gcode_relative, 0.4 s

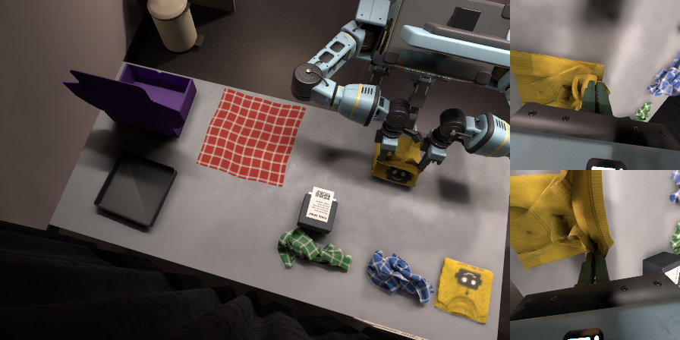R 484 -68 900, 35 11 -93, 93 2 36, 4. L 480 71 909, 35 0 -94, 94 2 35, 4. Base. Camera 1022 -335 2142, -28 -12 -95, -29 96 -4

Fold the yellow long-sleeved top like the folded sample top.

T1 G91 G1 X-33.7 Y0.2 Z-20.9 A0.5 B-6.2 C0.0 S0.0
T2 G91 G1 X-35.5 Y1.1 Z-24.1 A0.0 B-6.5 C0.2 S5.5
